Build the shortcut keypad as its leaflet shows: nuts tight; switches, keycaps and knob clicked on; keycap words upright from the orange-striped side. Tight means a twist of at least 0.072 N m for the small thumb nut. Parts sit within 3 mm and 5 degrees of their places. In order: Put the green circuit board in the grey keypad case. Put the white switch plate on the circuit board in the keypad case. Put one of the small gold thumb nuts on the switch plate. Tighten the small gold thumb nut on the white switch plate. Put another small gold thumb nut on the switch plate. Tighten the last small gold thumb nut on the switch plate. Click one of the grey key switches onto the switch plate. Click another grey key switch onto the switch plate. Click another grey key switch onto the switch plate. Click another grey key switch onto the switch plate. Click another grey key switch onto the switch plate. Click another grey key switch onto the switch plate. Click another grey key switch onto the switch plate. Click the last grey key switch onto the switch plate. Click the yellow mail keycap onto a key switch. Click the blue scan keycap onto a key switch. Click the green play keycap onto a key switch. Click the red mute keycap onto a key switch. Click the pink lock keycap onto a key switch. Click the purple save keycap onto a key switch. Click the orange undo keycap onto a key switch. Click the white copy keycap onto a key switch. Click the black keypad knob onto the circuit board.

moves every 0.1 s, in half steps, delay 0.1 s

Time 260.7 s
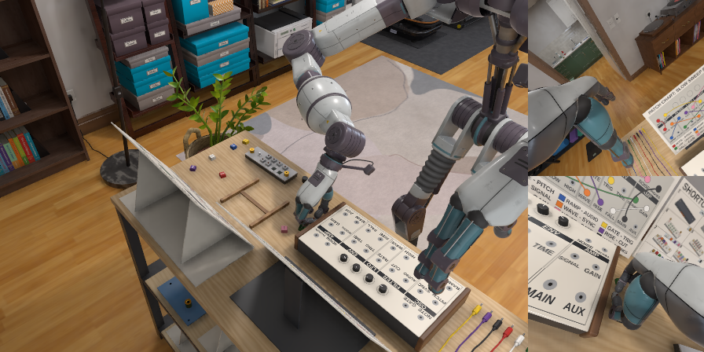C541 R534733470500600501419501442001t524542633i527572636m509554591e534666598 L569613344500600500585500552119t522514652i530370654m506370654e693604379

R500492500m500500496
R498486500m500500496
R496478503m500500496e492484503
R497478507
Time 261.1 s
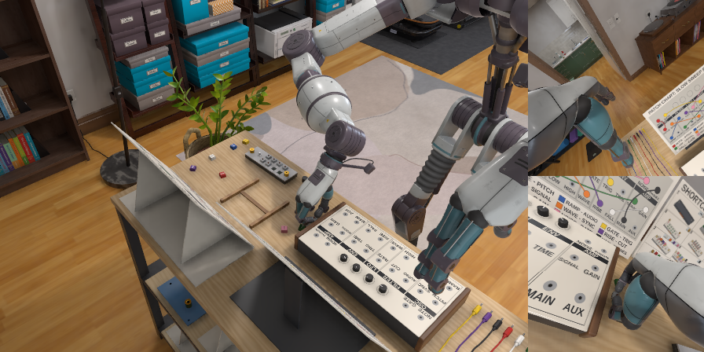C541 R534732470500600501419500442000t524542633i527572636m509553586e534666598 L569613344500600500585500552119t522514652i530370654m506370654e693604379

R497480507m500500496
R499490506
Rm500501497
hold
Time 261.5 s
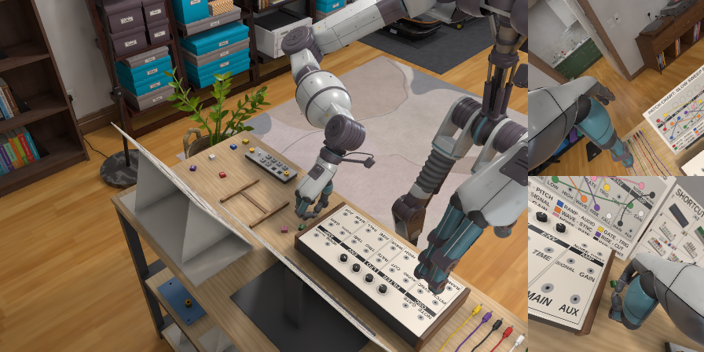C541 R533728471500600501419500442000t524542633i527572636m509553581e533663600 L569613344500600500585500552119t522514652i530370654m506370654e693604379

hold
R495494509m500502498
R489486520
R479474540
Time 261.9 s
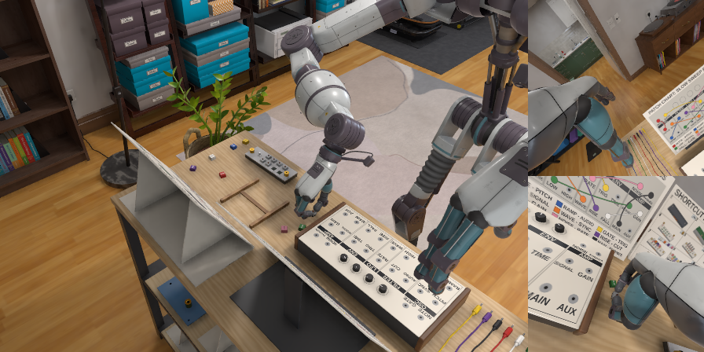C541 R533727472500600501419501442002t524542633i527572636m509556579e533663600 L569613344500600500585500552119t522514652i530370654m506370654e693604379

R471468556e490466561
R462466572500498500500e491458575
R461468578e497456584
R458476583e504460589
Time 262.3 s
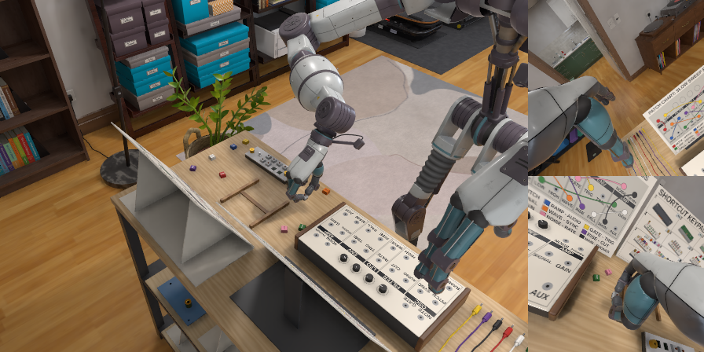C541 R527721484500600501419500441002t524542633i527572636m509556578e531657611 L569613344500600500585500552119t522514652i530370654m506370654e694604379

R456482583e508458588
R457494587502498498500e512462587
R457500587e515462587
R456504585500498500500e521464584
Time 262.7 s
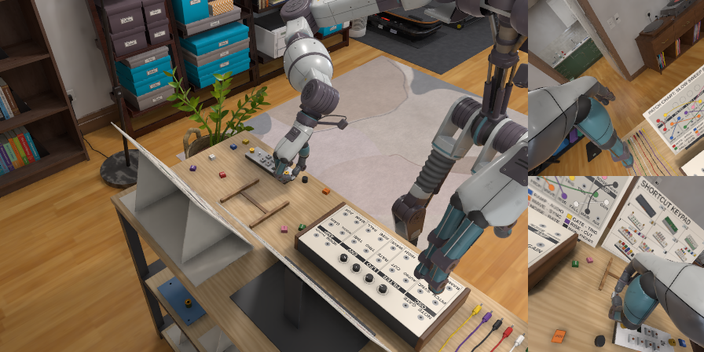C541 R517718504500600501420501440002t524542633i527572636m509556578e534647634 L569613344500600500585500552119t522514652i530370654m506370654e693604379

R456508583e524464577
R461518578e524470567
R467524567
R474528549
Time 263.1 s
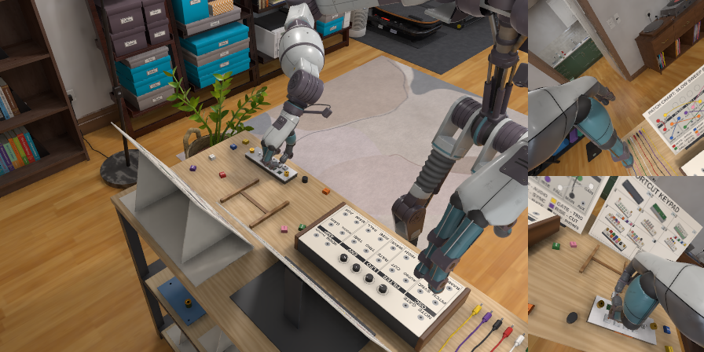C541 R509720520500600501420500440002t524542633i527572636m509556578e538641648 L569613344500600500585500552119t522514652i530370654m506370654e694604379

R482528534
R491526518
R495520507
hold
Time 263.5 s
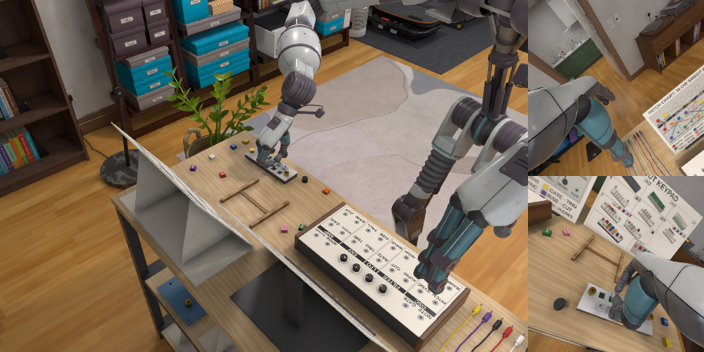C541 R507726525500600501420501440002t524542633i527572636m509556578e540641651 L569613344500600500585500552119t522514652i530370654m506370654e694604379

hold
hold
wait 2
R500504500505500493500
R498508498508500488500
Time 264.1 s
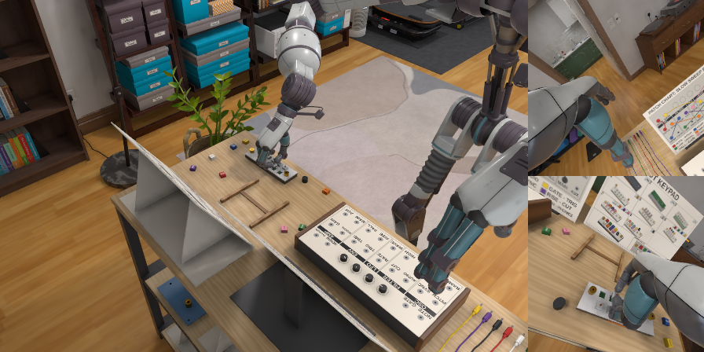C541 R507726524500600501420501440002t524542633i527572636m509556578e540641650 L569613344500600500585500552119t522514652i530370654m506370654e693604379

R496508499512500486500
R498508498512500486500
R500508498
R500508500
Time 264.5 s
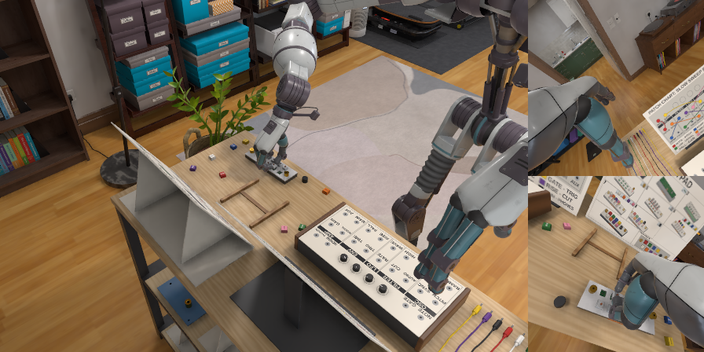C541 R507728524510599508421513441002t524542633i527572636m509556578e538641646 L569613344500600500585500552119t522514652i530370654m506370654e694604379

R500506502
hold
hold
hold
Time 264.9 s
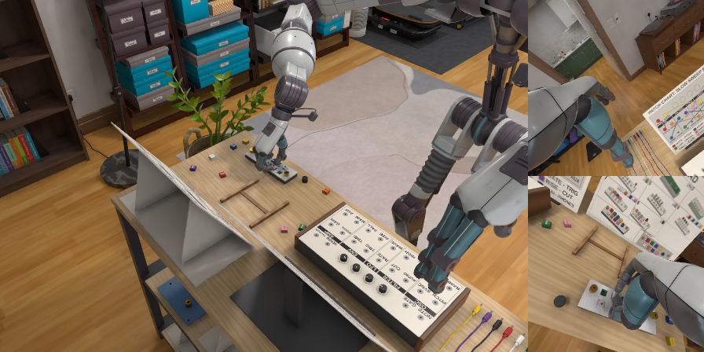C541 R507728525510599508421513441002t524542633i527572636m509556578e538641646 L569613344500600500585500552119t522514652i530370654m506370654e693604379

Rt501505498i501495498
Rt500502499i500498499
Rt500499500i500501500
hold
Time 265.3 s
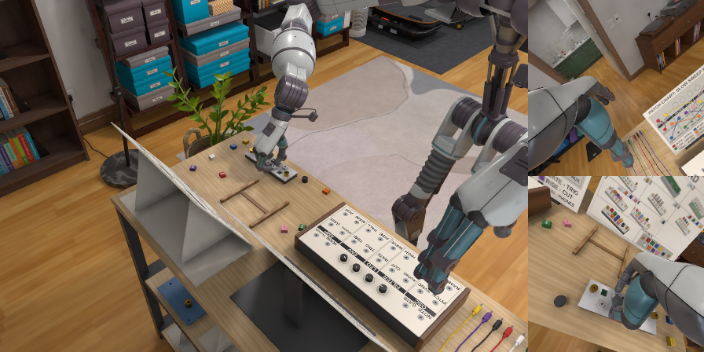C541 R507729525510599508421513441002t524542633i527572636m509556578e538641646 L569613344500600500585500552119t522514652i530370654m506370654e694604379

Rt500498500i500502500
Rt500498500
Rt500497500i500502500
Rt500497500
R500498500
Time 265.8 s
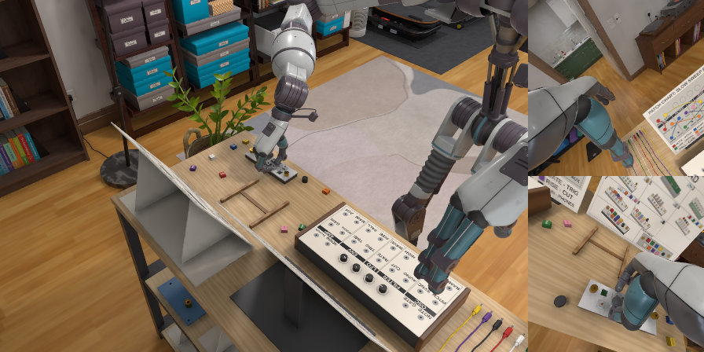C541 R507729524510599508421513441005t524540633i527574636m509556578e538641646 L569613344500600500585500552119t522514652i530370654m506370654e694604379

R500488502496500503500
R499478506493500507500
R500476514490502514500t500501500i499502499m500499506
R501480518489502516500t500502500m500497509e516486534
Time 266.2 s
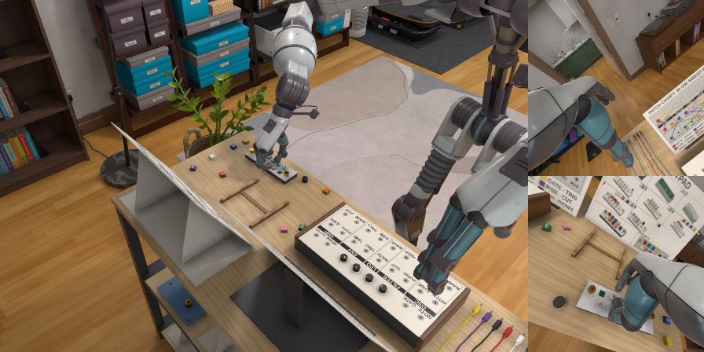C541 R506725526505600505420507441007t524538633i527575636m509556579e539640650 L569613344500600500585500552119t522514652i530370654m506370654e694604379

Rt500503500i500501500m500499510
R499496504497500505500m500499508
R500502500498500500500m500500506
Rm500500504
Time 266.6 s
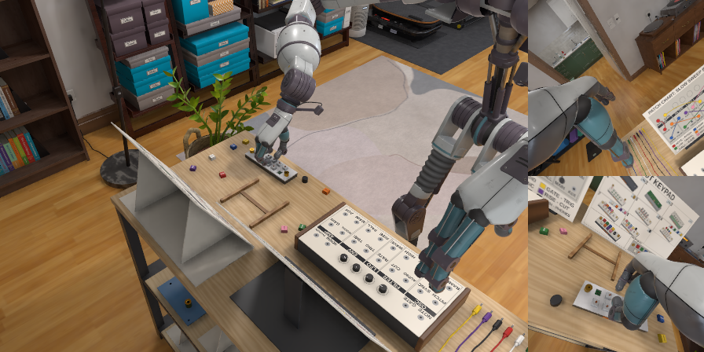C541 R506724527500600501419501441004t524541633i527576636m509554591e541639653 L569613344500600500585500552119t522514652i530370654m506370654e694604379

R500500500
hold
R500500498
R496500491
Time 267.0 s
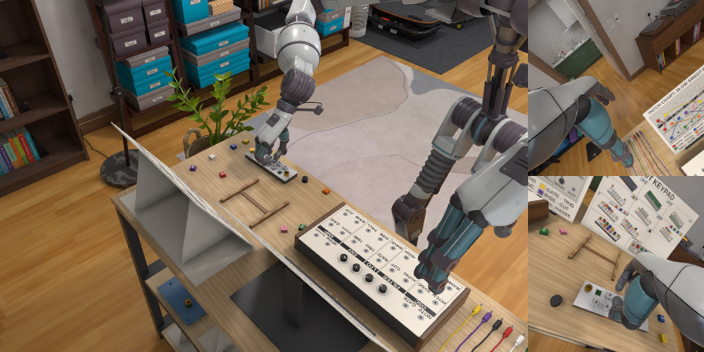C541 R506724527500600500419500441004t524541633i527576636m509554593e541639653 L569613344500600500585500552119t522514652i530370654m506370654e693604379

R491502481
R490504475
R490508475
R493516485
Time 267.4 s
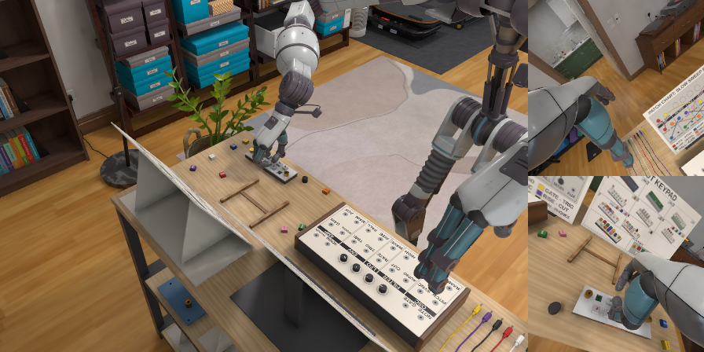C541 R504725523500600501419501441004t524541633i527576636m509554593e539641649 L569613344500600500585500552119t522514652i530370654m506370654e693604379

R497524496500502500500
R502526500
R500522500
R498526500
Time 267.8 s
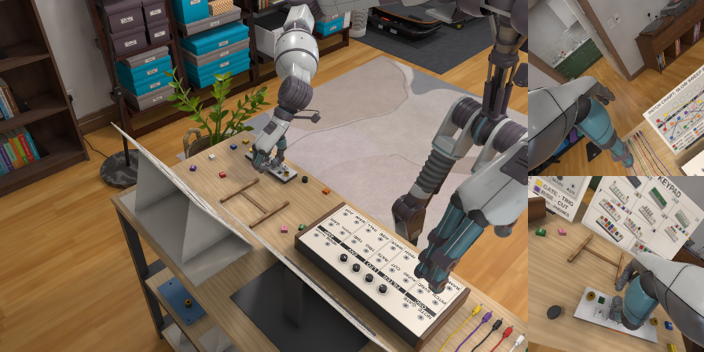C541 R504727522501600500419501441003t524542632i527576636m509554593e539642648 L569613344500600500585500552119t522514652i530370654m506370654e693604379

R498528500
R498528500
Rt502498504
hold
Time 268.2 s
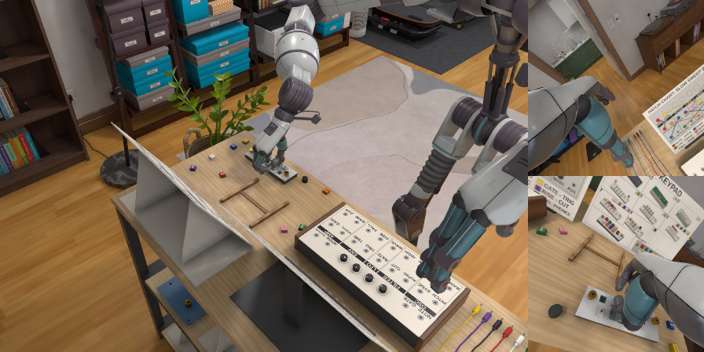C541 R504728522501600500419501441003t523542629i527576636m509554593e539643647 L569613344500600500585500552119t522514652i530370654m506370654e694604379

Rt503498506
R496522501t503494507i499502499
R504508499t503494508i499502500
R519492495t503493509
R556472482498496502500t503492508i500501500e498496500
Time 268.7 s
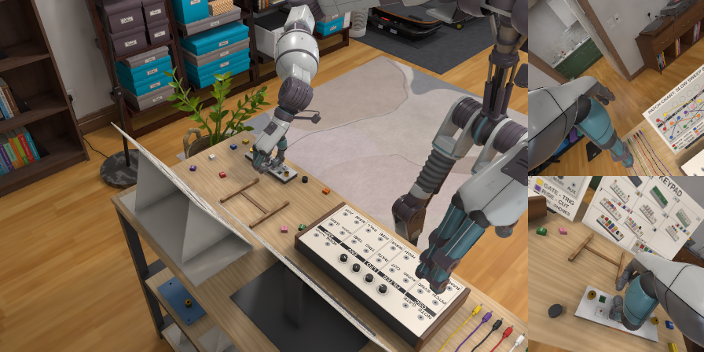C541 R506727522501600501419501441005t524541633i526578635m509554593e539643648 L569614344500600500585500552119t522514652i530370654m506370654e693604379

R590452472499488504500t503492506e498494498
R612440466497476507500t499500498e498492500
R619444462495464507500t498503495e498492500
R621458458495452507500
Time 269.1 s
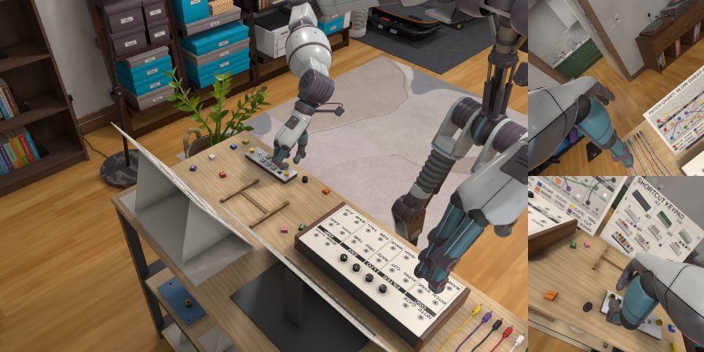C541 R526717515497600498429497430010t525536636i526578635m509554593e539642648 L569613344500600500585500552119t522514652i530370654m506370654e694604379

R617464449495444507500
R615472439495440509500
R614478431494436511500e477508453
R610486421494432513500e470508434
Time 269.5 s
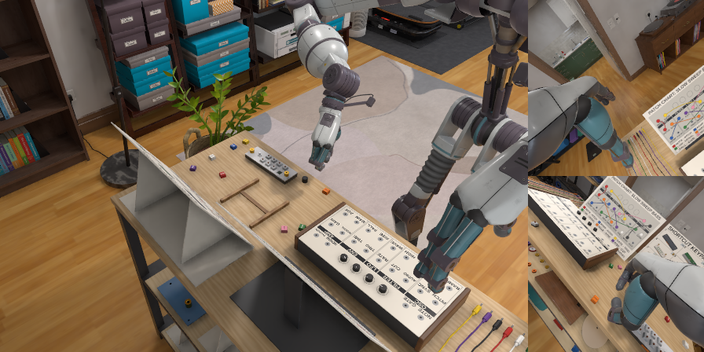C541 R549711503491599493463490407008t524538633i526578635m509554593e536643642 L569613344500600500585500552119t522514652i530370654m506370654e693604379

R605494416497430515500e465508415
R602500409499430514500e461508397
R597506406499430516500e460502379
R590514401501432518500e459494363
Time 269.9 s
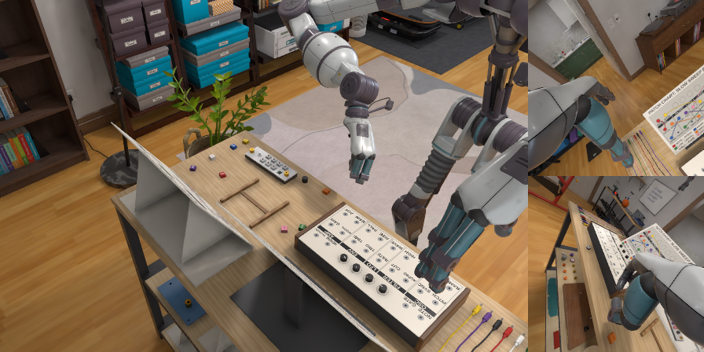C541 R570710485485598486512487402008t524538633i526578635m509554593e529645622 L569613344500600500585500552119t522514652i530370654m506370654e693604379

R583520396501434518500e463484348
R576526391501438518500e471478337
R569532388503444518500e480472329
R563538385503450518500e493472326
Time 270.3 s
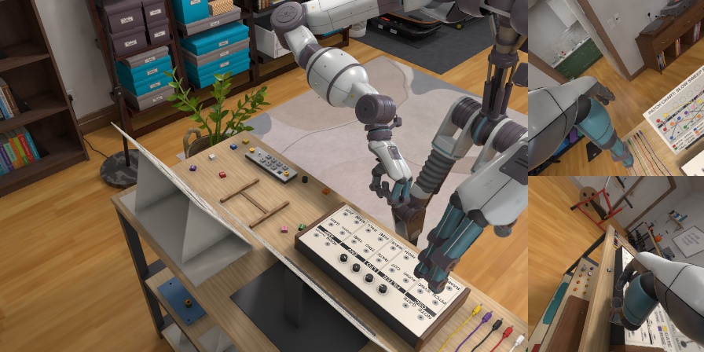C541 R583714466480596480550492414008t524538633i526578635m509554593e523643598 L569613344500600500585500552119t522514652i530370654m506370654e693604379

R555540385503458516500
R546538396502470510500
R539532414501482504500
R528522438500492502500
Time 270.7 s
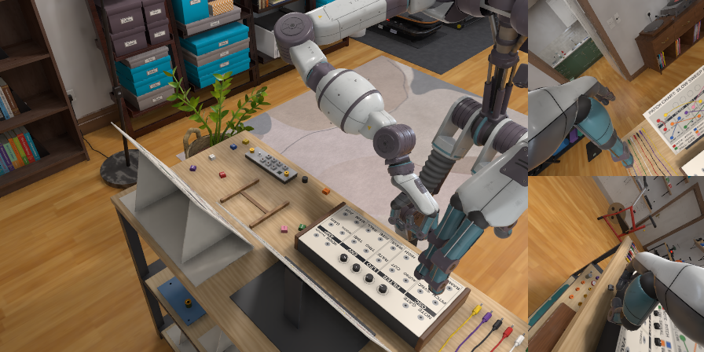C541 R594722443476594476571500430008t524538633i526578635m509554593e524639565 L569613343500600500585500552119t522514652i530370654m506370654e693604379

R515514461
R507508482
hold
hold
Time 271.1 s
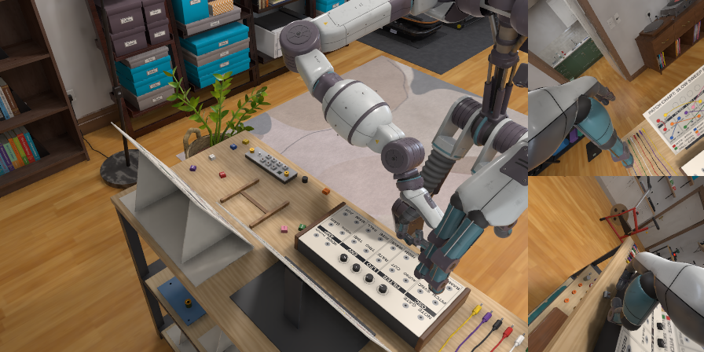C541 R597725436476594476573501431008t524538633i526578635m509554593e528640554 L569613344500600500585500552119t522514652i530370654m506370654e693604379

R500500500
hold
hold
R506516497
R509530494
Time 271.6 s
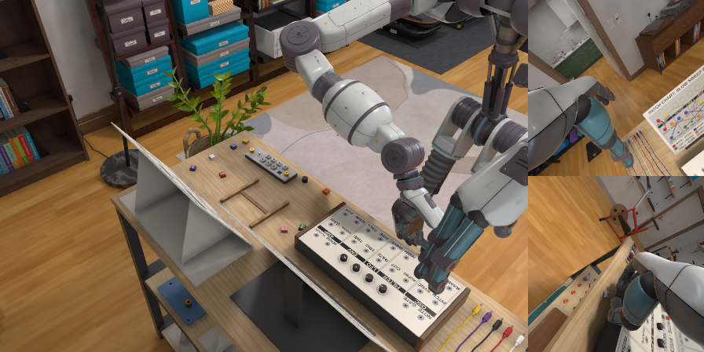C541 R597726436476594476573501431008t524538633i526578635m509554593e528641554 L569613344500600500585500552119t522514652i530370654m506370654e694604379

R509542496
R504540497e509520496
R502534500
R500522500
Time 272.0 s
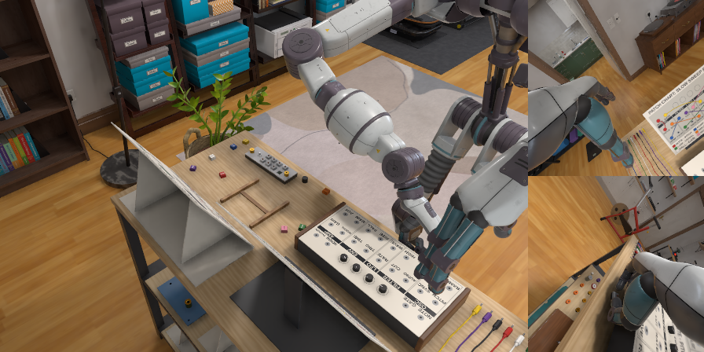C541 R598733435476594476573501431008t524538633i526578635m509554593e530645553 L569613344500600500585500552119t522514652i530370654m506370654e693604379

R500512502
R498506502500498500500
R498506502t500500499i500500501
Rt500502499i500497500m500500497
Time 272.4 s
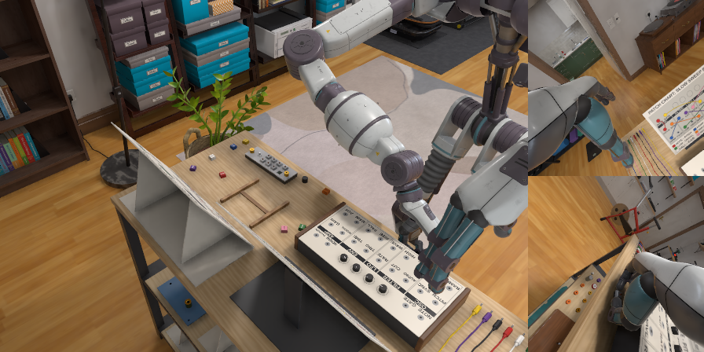C541 R598734435477594476573500432008t524538633i526578634m509554593e531646552 L569613344500600500585500552119t522514652i530370654m506370654e694604379

Rt501504498i501496499m500499496
R498498502
R499490504t500499501i500502502m500500503
R498484502i499504503
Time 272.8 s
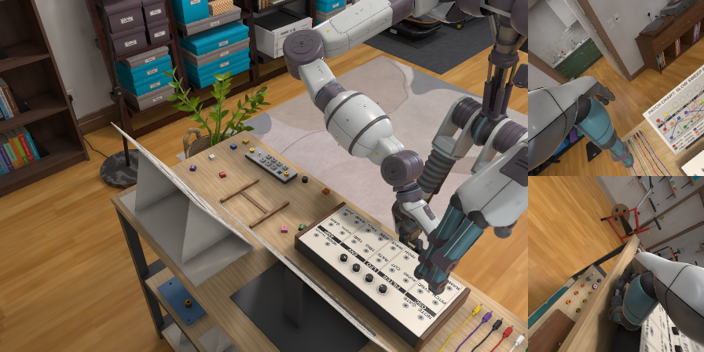C541 R598734435477594476573500432003t525541632i527575634m509553590e530646553 L569613344500600500585500552119t522514652i530370654m506370654e693604379

R498484502t499497502i498505502
R500492500i499501501
Rt500499500i500500499
hold
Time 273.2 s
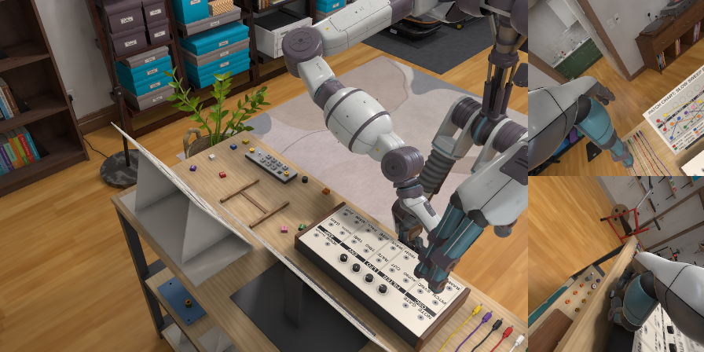C541 R598732435477594476573500432008t524538634i526579636m509554593e530644553 L569613344500600500585500552119t522514652i530370654m506370654e694604379

hold
R503502504
R505502505500502500500
hold
hold
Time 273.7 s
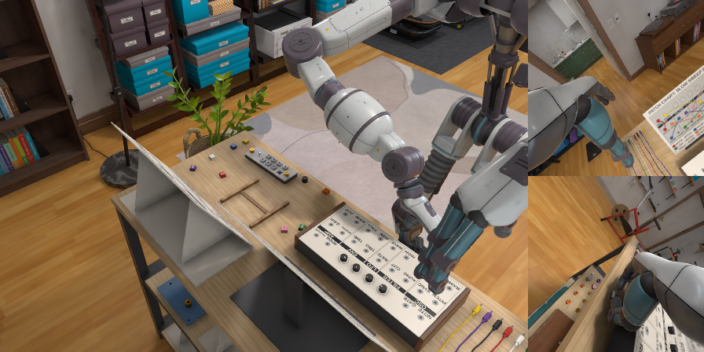C541 R599732436477594476573500431008t524538633i526579635m509554593e530646553 L569613344500600500585500552119t522514652i530370654m506370654e694604379

R500500500
hold
Rt500502500i500499500
Rt500505500i501495500
hold
Ri501495500
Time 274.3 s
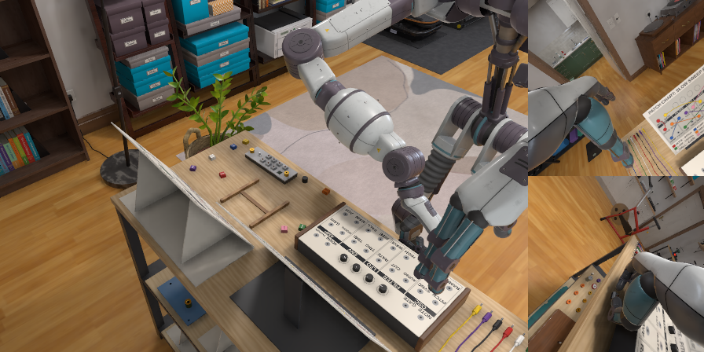C541 R599732436476594476573500431004t524541633i527576635m509554593e530646553 L569613344500600500585500552119t522514652i530370654m506370654e694604379

Rt500502500i500495500
Rt500502500
Rt500499500i500498500
Rt500500499i500499499m500500499
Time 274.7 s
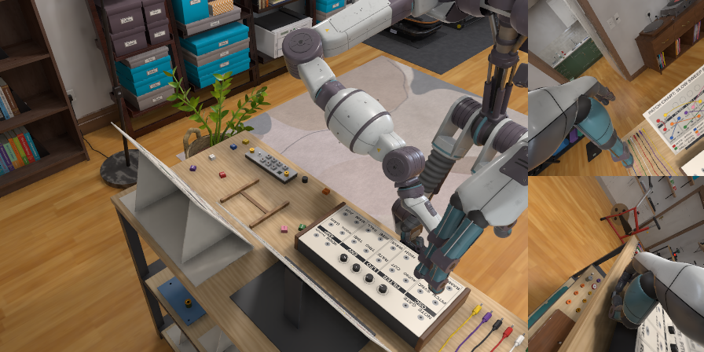C541 R599732436476594476573500431000t524543634i527572636m509554593e530645553 L569613344500600500585500552119t522514652i530370654m506370654e694604379

Rt501503498i501497498m500500496
Rt501505497i501496497
Ri501496498m500500496
R500496500t500506498i500495498m500500496
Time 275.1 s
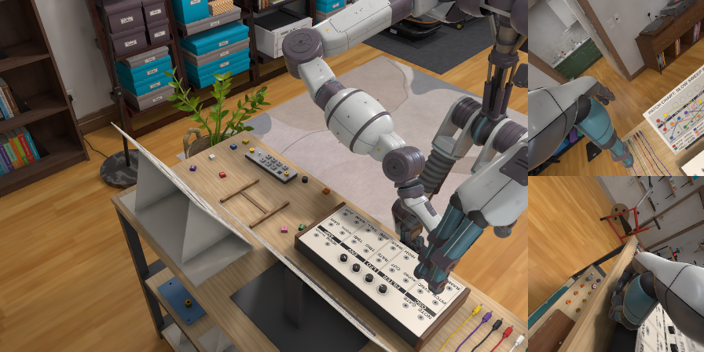C541 R599732436476594476573500431000t524542633i527572635m509554590e530646553 L569613344500600500585500552119t522514652i530370654m506370654e694604379

R500488502i501495498m500500496
R498480502m500500496
R497478505m500500496
R495480505
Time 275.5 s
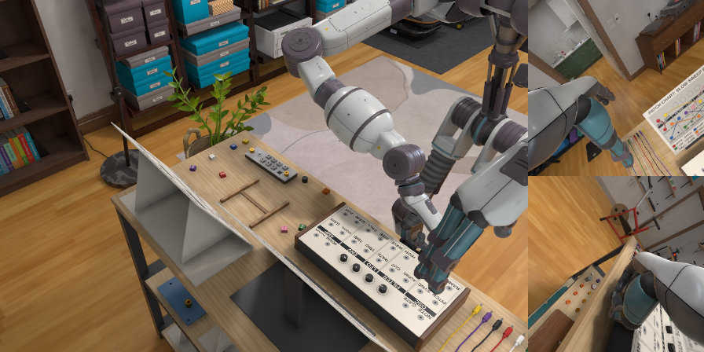C541 R599729436477594476573500431000t524543633i527572635m509554585e529644554 L569613344500600500585500552119t522514652i530370654m506370654e694604379

R495484505m500500496
hold
hold
Rm500501498
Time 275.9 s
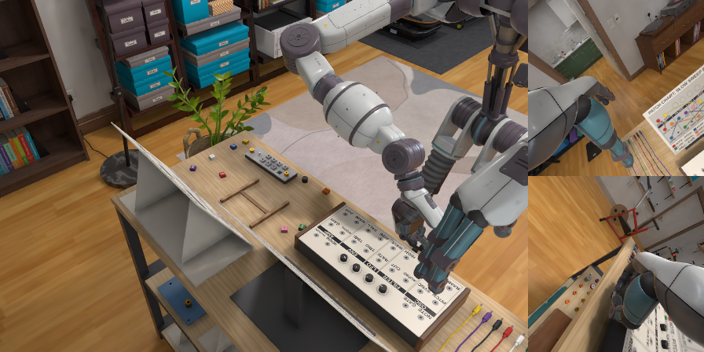C541 R598727437476594476573500431000t524543633i527572635m509554581e528642555 L569613344500600500585500552119t522514652i530370654m506370654e694604379

hold
R498498500
R491492508
R481484518
R465470531500504498500
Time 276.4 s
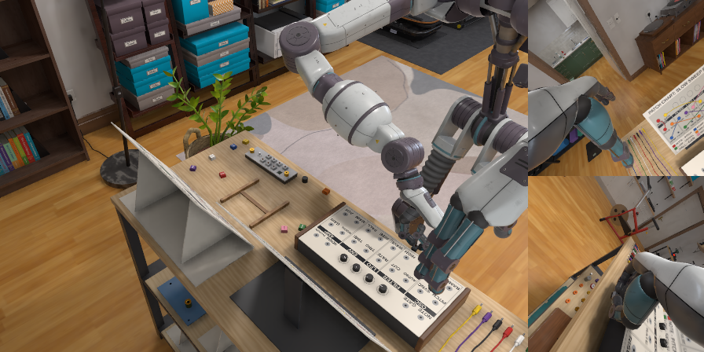C541 R596725439476594476573500431000t524543633i527572635m509555579e527641557 L569613344500600500585500552119t522514652i530370654m506370654e694604379

R453458543501510496500
R444450553503518493500
R439446556505526493500e476472580
R437450556505534491500e482480582
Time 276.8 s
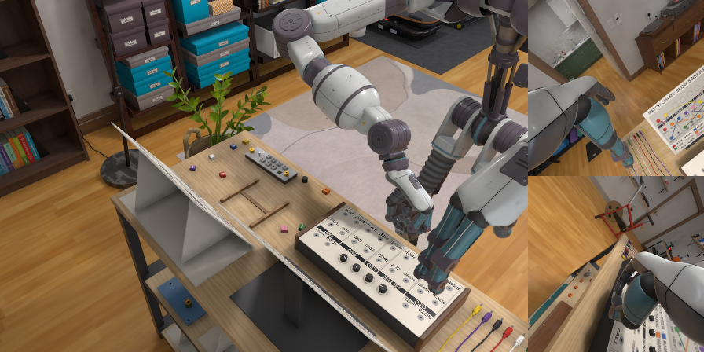C541 R586716449477595480564499423000t524543633i527572635m509555579e522635571 L569613344500600500585500552119t522514652i530370654m506370654e694604379

R436452554505538491500e486486584
R438462554506540491500e492492579
R440468553506540491500
R444474551507540493500
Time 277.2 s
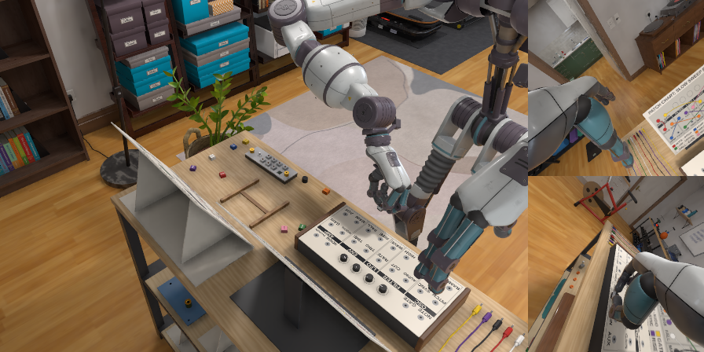C541 R573707460480597489541498409000t524543633i527572635m509555579e520633588 L569613344500600500585500552119t522514652i530370654m506370654e694604379

R444480551507540495500
R444484549508540497500
R446488548508540497500e503494550
R445492546508540497500e502494544
